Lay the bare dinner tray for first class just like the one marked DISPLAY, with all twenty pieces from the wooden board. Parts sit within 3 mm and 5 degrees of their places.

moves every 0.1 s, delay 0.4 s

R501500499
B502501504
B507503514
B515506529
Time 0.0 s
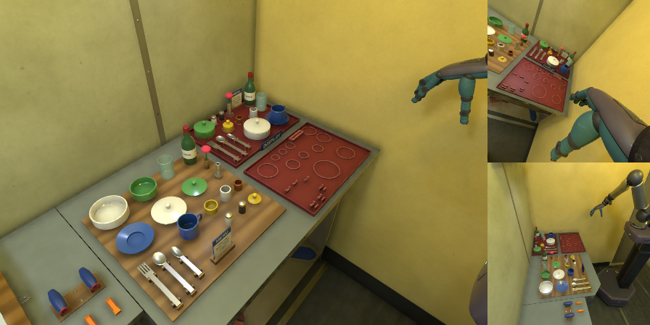C542 R616598408500600500442500581096t515488623i521606624m504606625r487607622l472604602e581499339

B522509543
B528511555
B532513563
B535515570
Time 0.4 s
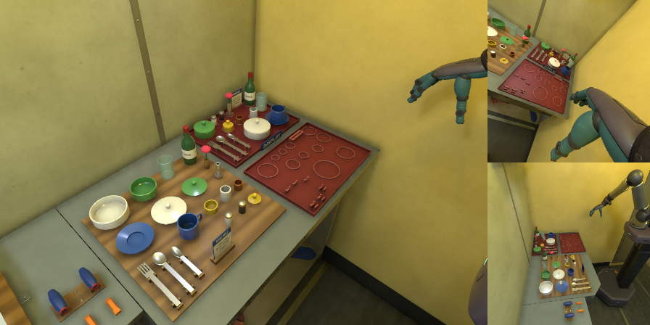C542 R612598409500600500439500580096t515488623i521606624m504606625r487607622l472604602e579499339

B536516573
B536516574
R501499499 B534516571
B532515565
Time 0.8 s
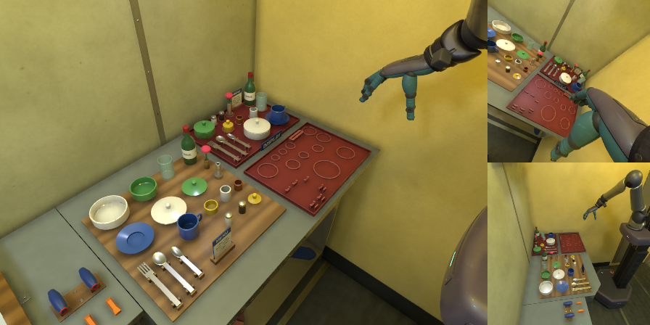C542 R580598410500600500427500568096t515488623i521606624m504606625r487607622l472604602e562499336

B528512556
B522509545
B516506532
B509503518
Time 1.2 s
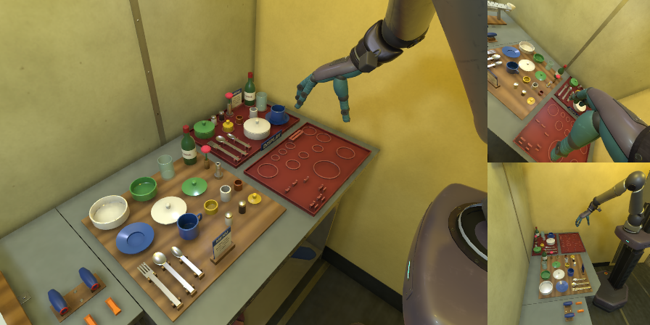C542 R541598404500600500414500551096t515488623i521606624m504606625r487607622l472604602e540499328

hold
hold
hold
hold
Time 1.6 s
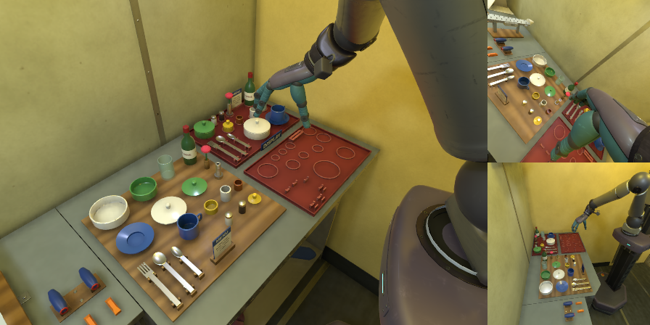C542 R520598397500600500408500540096t515488623i521606624m504606625r487607622l472604602e526498320

hold
hold
Ri501500500r500494501l500499500
Ri502500500m501500500r500467498l502482507
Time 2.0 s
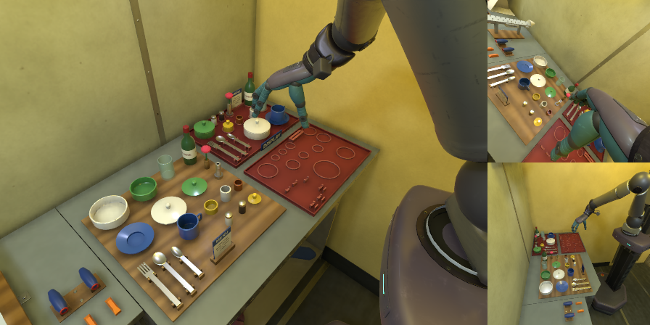C542 R520598397500600500408500539096t515488623i521606624m504606625r487607622l472604602e526498319

Rm502500500r502439474l505451500
Ri502500500m502500500r502446453l507438474
Rr504472453l505458452
Rl503486463
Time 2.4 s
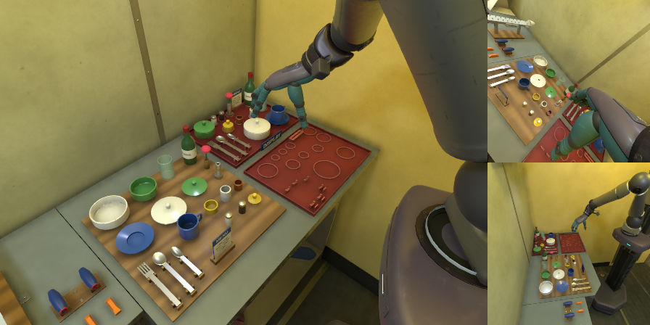C542 R519598397500600500408500539096t515488623i522605624m504606625r487602622l472603603e525499319

Rr500499492l500502483
Rr500500498l500501496
Rr500501496l501500496
hold
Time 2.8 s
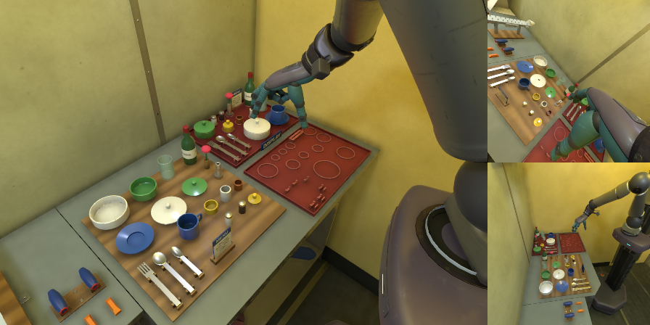C542 R519598397500600500408500539096t515488623i524605624m506606625r490540572l478538565e525499319

R501499500r500500498e502502498
Rr500500499e503503496
Re504505495
Re505506494
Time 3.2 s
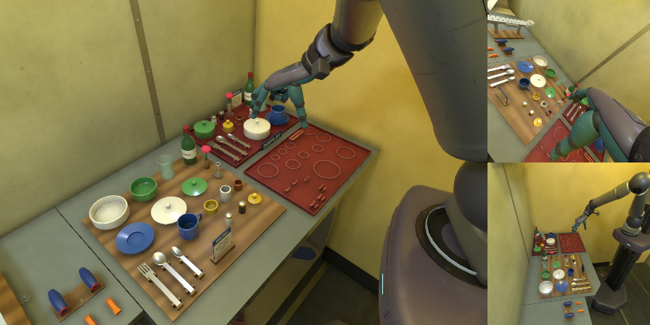C542 R519598397500600500408500539096t515488623i524605624m506606625r490540568l479539560e525499319

Re506508493
R502499500e507509492
Re508511491
Re508513490
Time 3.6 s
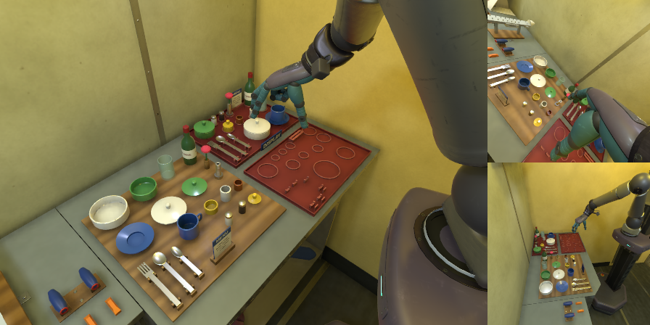C542 R519598397500600500408500539096t515488623i524605624m506606625r490540566l479539559e526499318

R501498500e509515489
Re509516488
Re510518488
Re510520488
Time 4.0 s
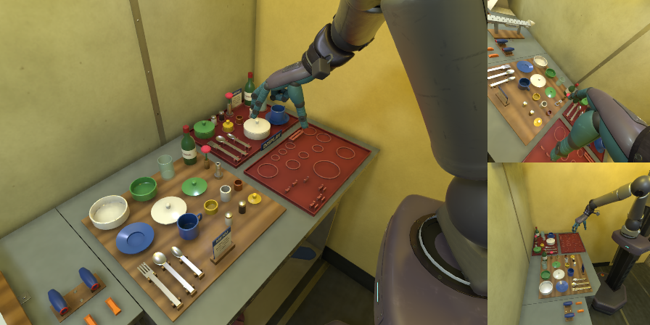C542 R519598397500600500408500539096t515488623i524605624m506606625r490540566l479539559e528502316

Re510522488
Re509523488
Re508524489
Re507524490
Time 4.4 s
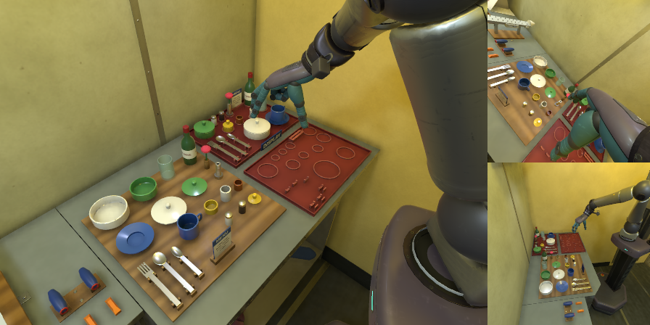C542 R519598397500600500408500539096t515488623i524605624m506606625r490540566l479539559e531507312

Re507524490
Re506525491
Re506526492
Re505527492
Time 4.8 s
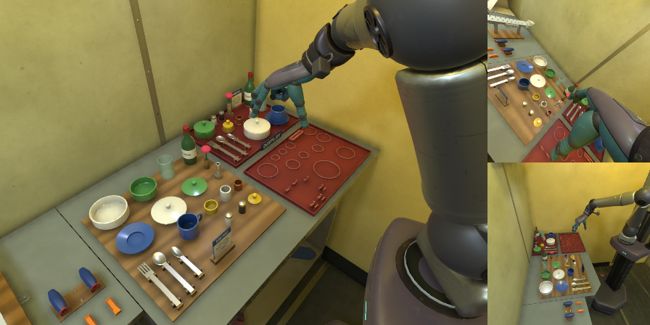C542 R519598397500600500408500539096t515488623i524605624m506606625r490540566l479539559e534514309

Re504527493
Re504527494
Re504527495
Re503527495
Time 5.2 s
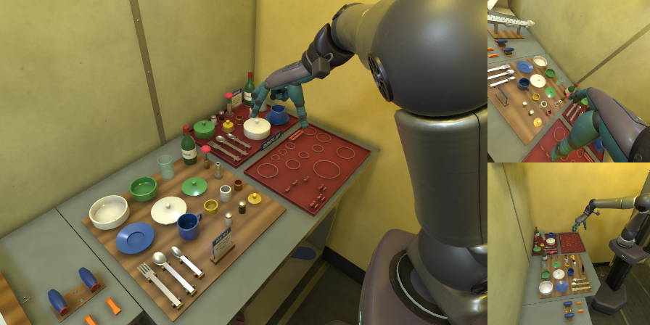C542 R519598397500600500408500539096t515488623i524605624m506606625r490540566l479539559e536522306

Re503527496
Re503527497
R501500500e503527497
Re503527498
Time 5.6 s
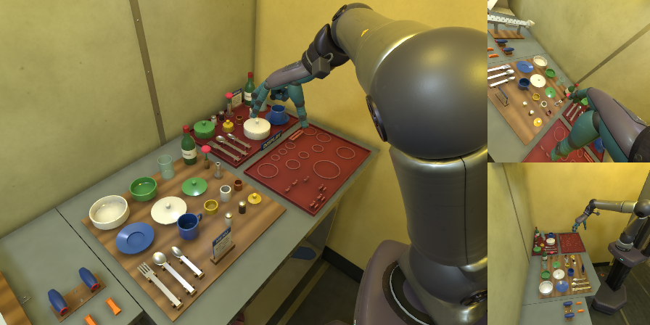C542 R519598397500600500408500539096t515488623i524605624m506606625r490540566l479539559e537531303

Re503527499
Re503525499
Re503522500
Re503519500
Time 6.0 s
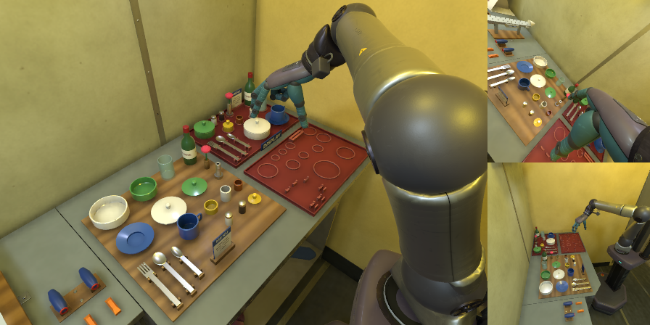C542 R519598397500600500408500539096t515488623i524605624m506606625r490540566l479539559e538539302

R501501500e502516500
Re502513500
hold
Re501508501
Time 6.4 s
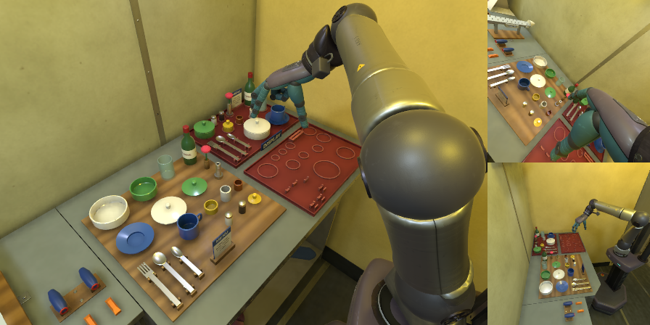C542 R519598397500600500408500540096t515488623i524605624m506606625r490540566l479539559e539548302

hold
hold
hold
hold
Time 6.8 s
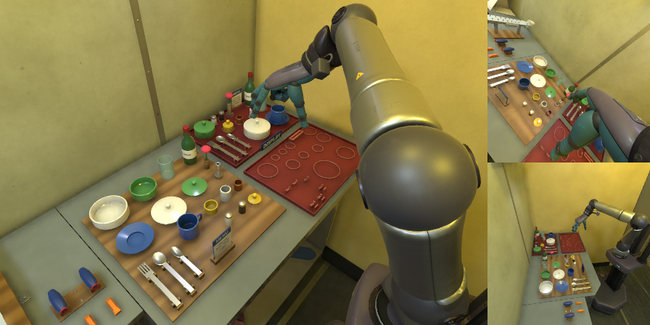C542 R519598397500600500408500539096t515488623i524605624m506606625r490540566l479539559e540552302

R497501500500502500500t500504501i500497501m500496500
R490504501500504500500t500508502i499493502r500500499
R478509502500507500500t500503501i500498501r500500499
R467515504500510500500r501500500
R456523506500513500500r500500501
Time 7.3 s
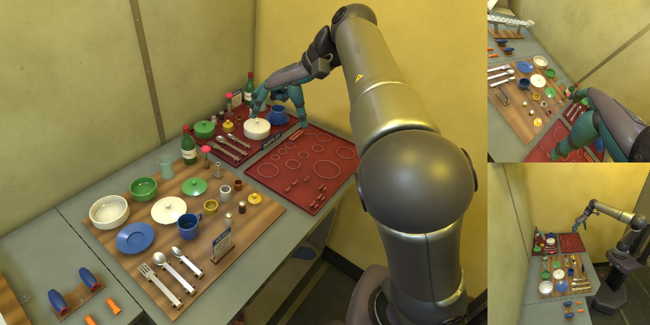C542 R519598397500600500408500540096t515488623i524605624m506606625r490540566l479539559e540553302

R448530507500516500500t500499500
R443535507500518500500r499500500
R440538507501519500500
R440539507501519501500
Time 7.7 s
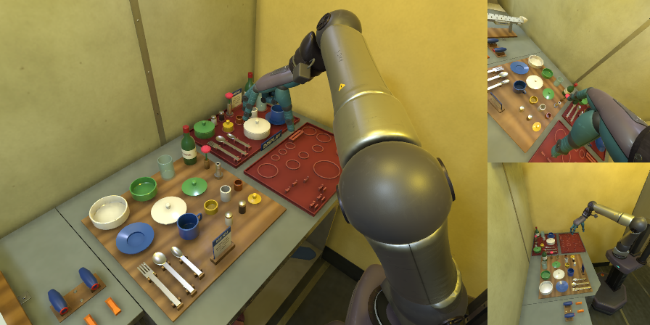C542 R510602398500600500413500548096t515492624i524603625m506603625r491540566l479539559e533558300

R440540507501519501500
R441541507500519501500
R441542508500519501500
R441542508500519501500
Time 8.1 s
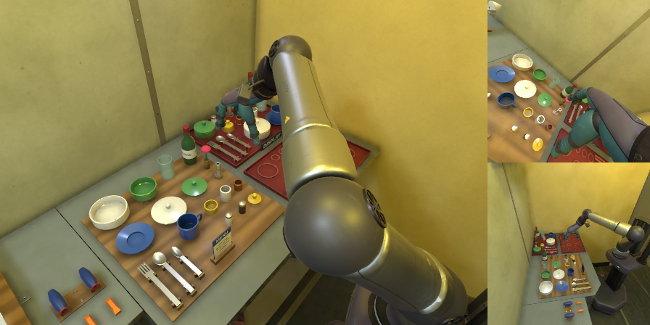C542 R493612400501600500422501563096t515491624i524603625m506603625r490540566l479539559e523566298

R443541507501518500500
R453534505500515500500
R465526504500511501500
R474519504500508501500
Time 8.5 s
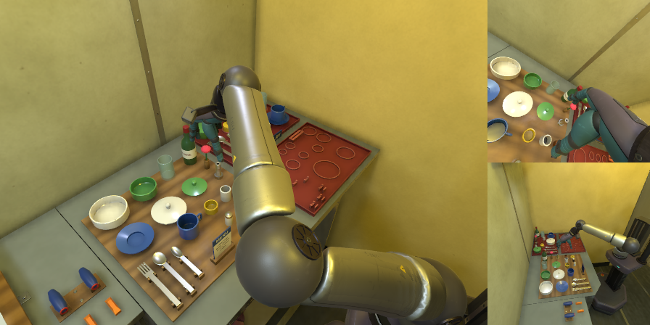C542 R474625402500600500437501578096t515491624i524603625m506603625r490540566l479539559e510580297

R479516504500507501500
R483513505500507501500e481551509
R486510503e479564510
R491507500500502500500e483556509
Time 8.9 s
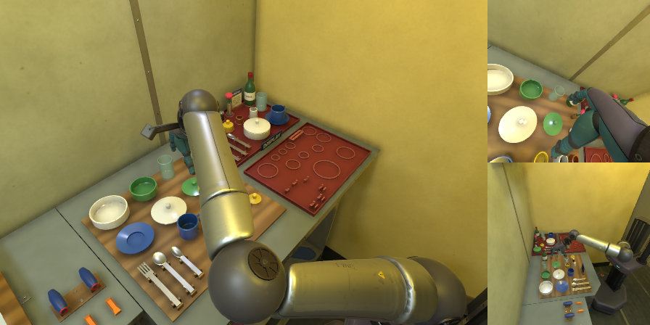C542 R459636404500600500451501587096t515491624i524603625m506603625r490540566l479539559e501594298

Re492530505
hold
R501499500500500500500
hold
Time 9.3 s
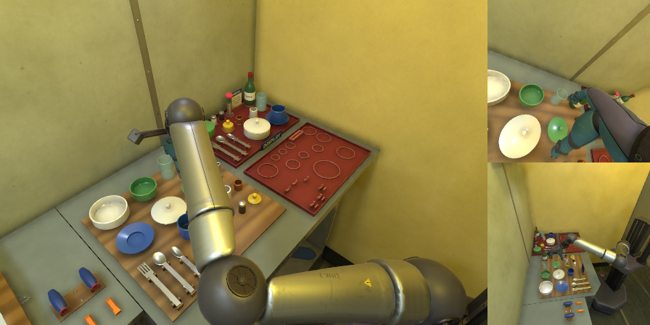C542 R453640405500600500457500590096t515491624i524603625m506603625r490540566l479539559e496607300

hold
hold
R502499503500499501500
R502499508501497502500e501493504
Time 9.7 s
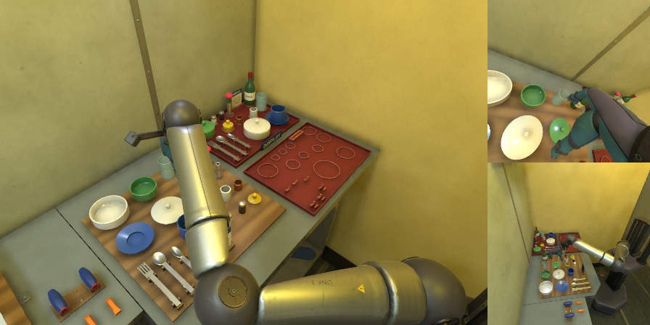C542 R452640404500600500457500590096t515491624i524603625m506603625r490540566l479539559e494614301

R503499515502495504500e502488507
R505498522503493505500e503482511
R507497529505491507500e505476515
R509496536507490509500e507471518
R511495540509490510500e510466521
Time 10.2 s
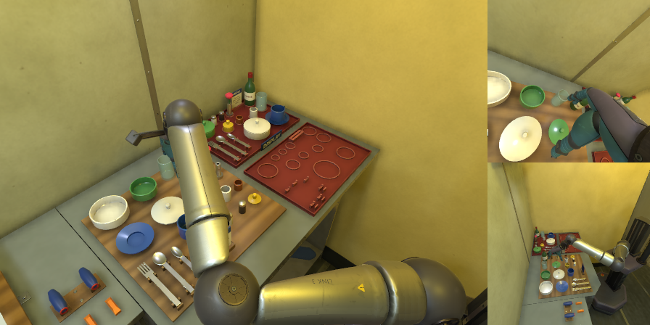C542 R452640406499600500455499589096t515491624i524603625m506603625r490540566l479539559e494614302

R514494544512491510500e513462523
R517493546515493510500e517458525
R522492548517495509500e521455526
R526492547518498507500e525453527
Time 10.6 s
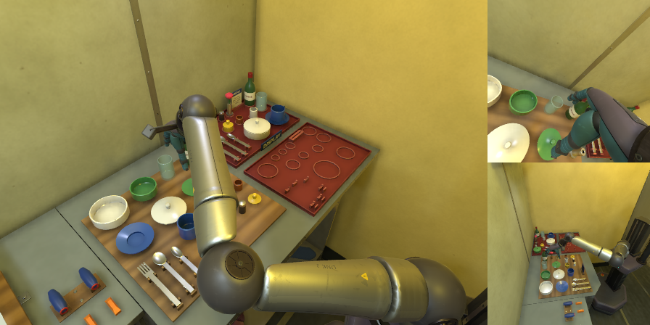C542 R453640415491599505447491584096t515491624i524603625m506602625r490540566l479539559e496607306

R531492544519501505500e530451527
R534492539519504502500e535451525
R536492532518508499500e539452522
R530492521515510496500e542454518
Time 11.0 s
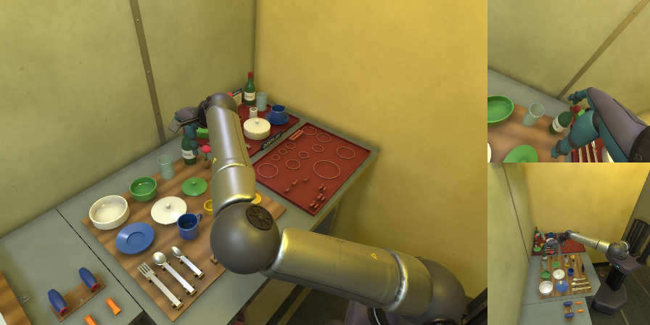C542 R458637431480596519442472577096t515491624i524603625m506602625r490540566l479539559e501594313

R515491507511512496500e541458513
R495491489506513498500e538464506
R478493470499513500500e533471500
R468497453492512500500e529476497
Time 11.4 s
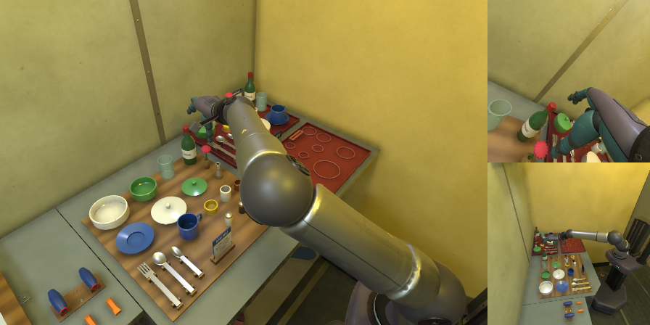C542 R469634445480589541448455572096t515491624i524603625m506602625r490540566l479539559e514574323

R465502439485510499500e526479496
R466505429481506497500e524482496
R470506422478503495500e522484496
R474506419477499494500e520486496
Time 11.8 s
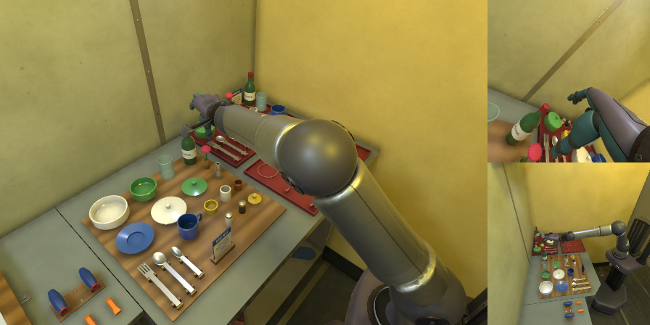C542 R467632441486587547457452576096t515491624i524603625m506602625r490540566l479539559e523566325

R478504420477496493500e518488497
R482502425479494493500
R487500434482494494500
R491499447485494495500
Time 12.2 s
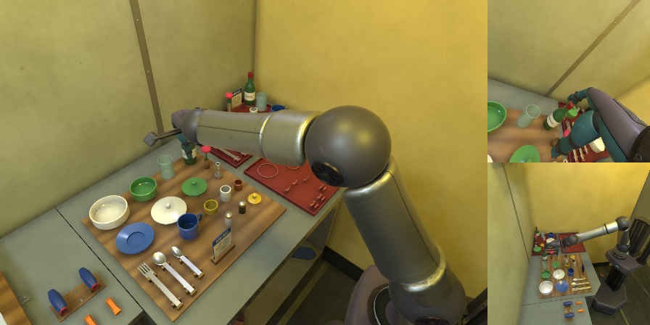C542 R455634415492596527461473588096t515491624i524603625m506602625r490540566l479539559e533558322

R495498462489495497500
R498498478
hold
R501499497
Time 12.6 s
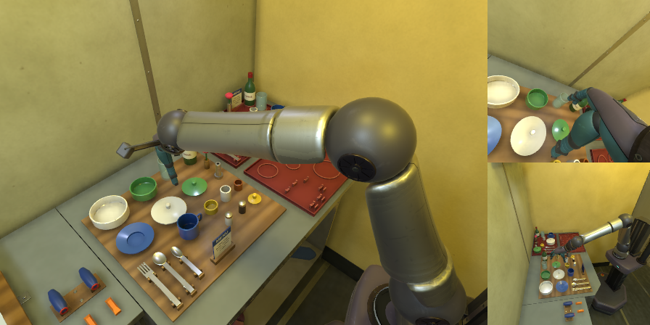C542 R451635394498600508455492589096t515491624i524603625m506602625r490540566l479539559e537556321

hold
hold
hold
hold
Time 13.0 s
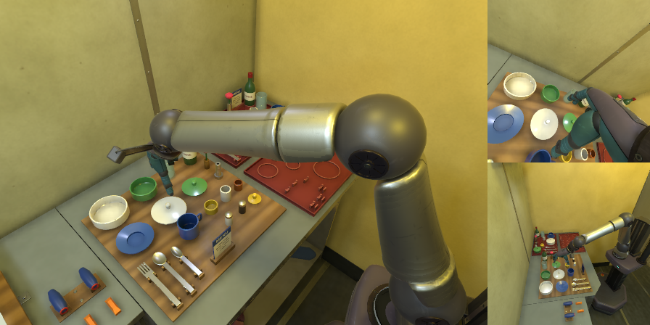C542 R449635386500600500452499588096t515491624i524603625m506602625r490540566l479539559e539555321

R502499501
R503499501
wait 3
R501499500
hold
hold
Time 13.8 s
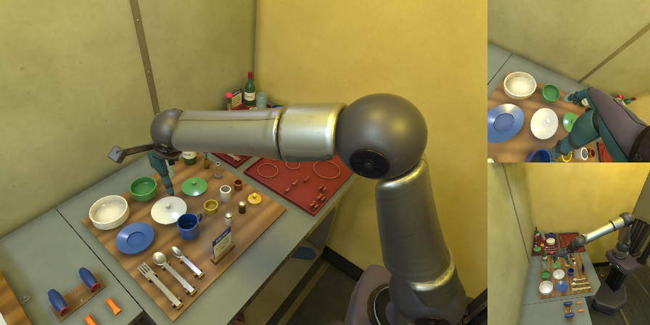C542 R450635386500600500452500588096t515491624i524603625m506602625r490540566l479539559e539554321

R498498503500501500500
R494498507500503500500
R486506514500506500500
R478516521500509500500
R470529528500513499500
R464538532500515500500
R462545534500516500500
R462547534500515500500
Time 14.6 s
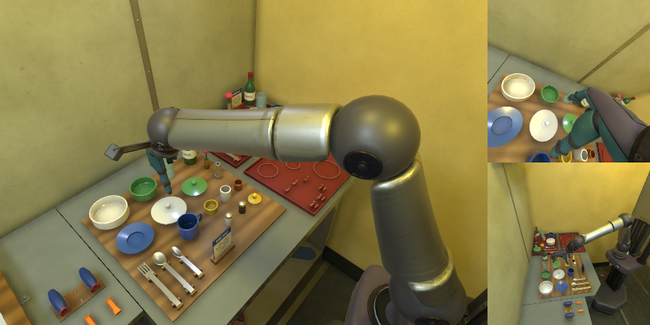C542 R448635388500600500454500589096t515491624i524603625m506602625r490540566l479539559e537556322

R465545532500514500500
R470540527500512501500
R479531520500509501500
R487523512500506501500
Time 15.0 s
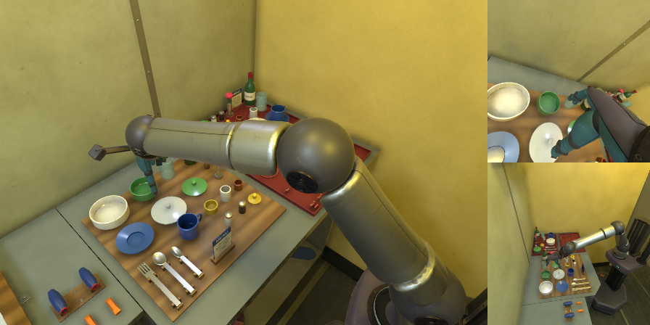C542 R437645397501600500468500595096t515491624i524603625m506602625r490540566l479539559e521568327

R494513507
hold
hold
hold
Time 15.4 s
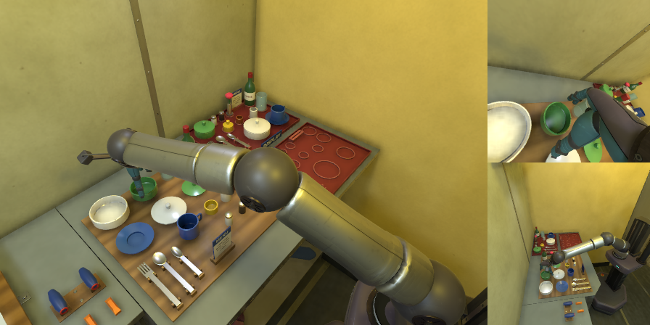C542 R426660407501600499483501598096t515491624i524603625m506602625r490540566l479539559e507588335

hold
R502507500t500506500i500496500m500495500
R504513501501500500500
R504517501t500505500i500496500m500495500
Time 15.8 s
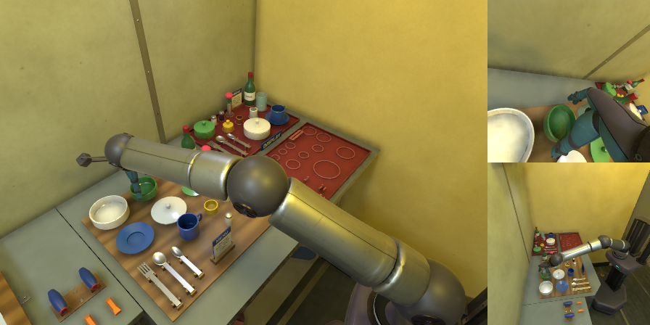C542 R425662408500600499485501599096t515491624i524603625m506602625r490540566l479539559e506591336

R503516501t500505500i500496500m500495500
R501510500t500506500i500496500m500495500
R501505500i500496500m500495500
Rt500505500i500496500m500495500
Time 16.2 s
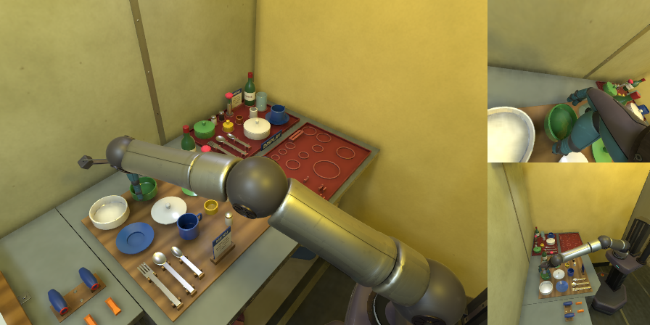C542 R425665408500600500485500599086t515497624i524598626m506598625r490540566l479539559e506591336

Rt500499500i500496500m500495500
Ri500496500m501500500
Rt500505500i499500500m500499500
Rt500515500i500498500m500496499r500500498l500501499
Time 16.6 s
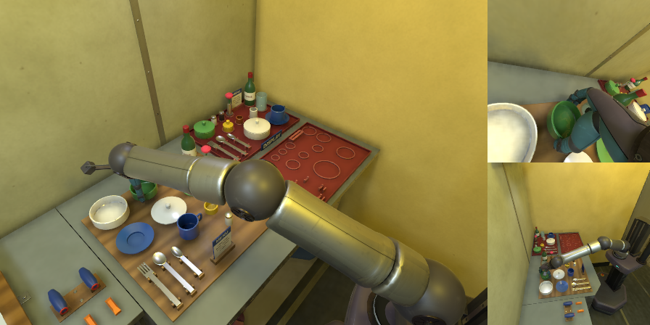C542 R425668408500600500485500599075t515502624i524593626m506592625r490540566l479539559e505592335

R502498500t501522499i500494500m500491499r500500497l500500497
R502492500t501522499i500490500m500489499l501500497
R502482500t501522499i499488501m500487499r500500497l501501497
R503469501r500500497
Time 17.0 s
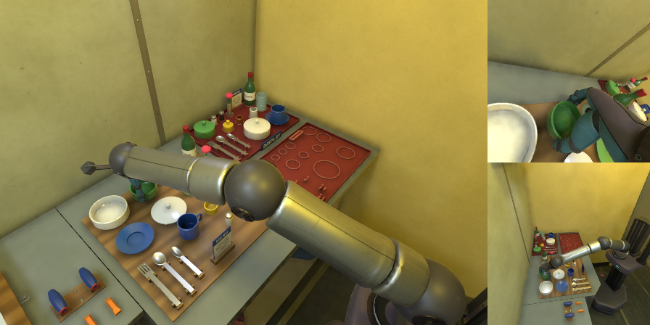C542 R425668408500600500485500599073t515503624i523591626m506591625r490540566l479539559e505592335

R507457502r500500497l500500498
R515447504i499489500r500500497l500500498
R525442507
R539447510r500501497l500501498
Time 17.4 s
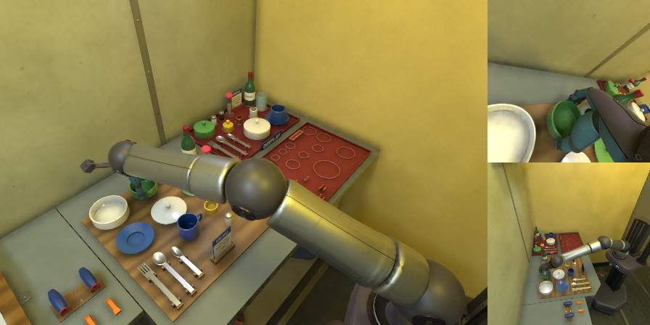C542 R425666408500600500485500599070t515505624i524591626m506590625r490540562l479540555e505591335

R551456514
R560469517
R566480518i499490500r500501499l500501499
R569490519
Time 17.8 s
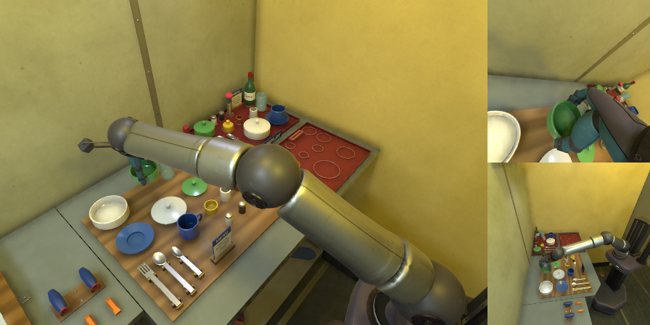C542 R430650410500600500485500599070t515505624i524590626m506590625r490540559l479540553e510584335

R570497519
R570502519r500501499
R570505519
R570508519
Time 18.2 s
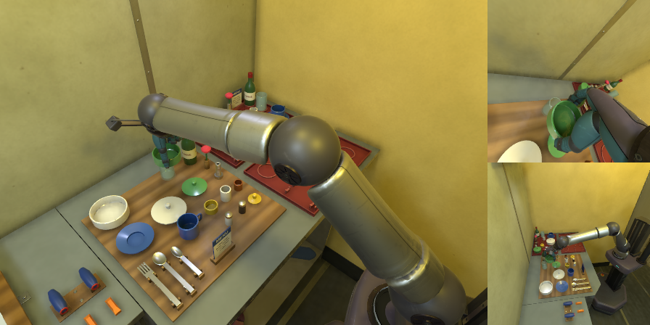C542 R449640415500600500485500599070t515505624i524590626m506590625r490541557l478541552e521570333

R570510518
R570512518
R569514518
R568517518
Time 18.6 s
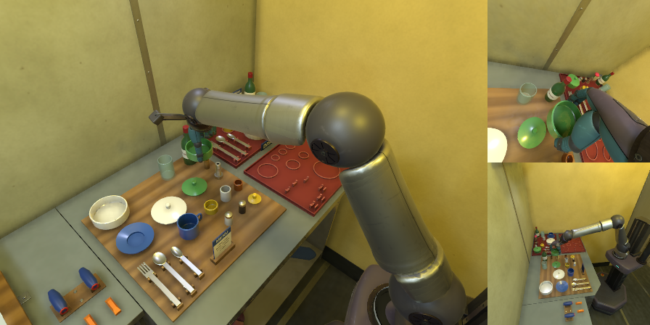C542 R471641421500600500485500599070t515505624i524590626m506590625r490542556l478542551e533560332

R567521518
R564527517
R559532516
R548538512
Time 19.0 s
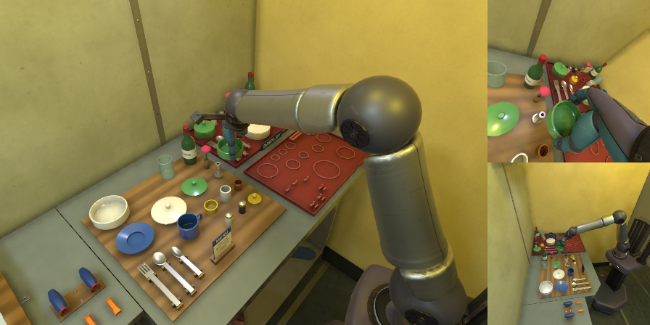C542 R493645427500600500485500599070t515505624i524590626m506590625r490542556l478542551e543555333

R535540509
R521537505
R511529502
R505518500
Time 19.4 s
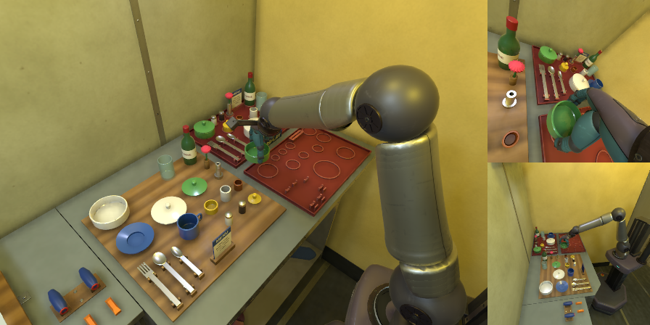C542 R512654433500600500485500599070t515505624i524590626m506590625r490542556l478542551e549554338

hold
hold
hold
hold
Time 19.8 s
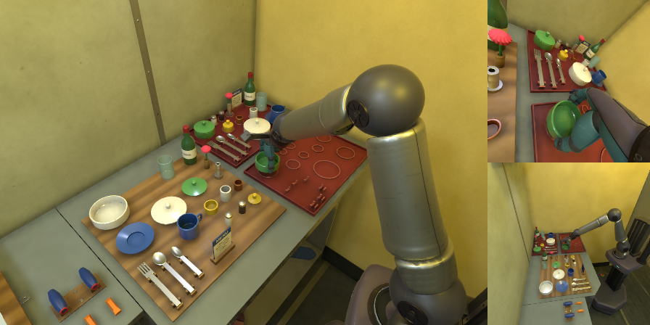C542 R519665435500600500484500599070t515505624i524590626m506590625r490542556l478542551e548556344

hold
hold
R500499499
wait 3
R502500499499500500500
R503501498498500500500
R503503498
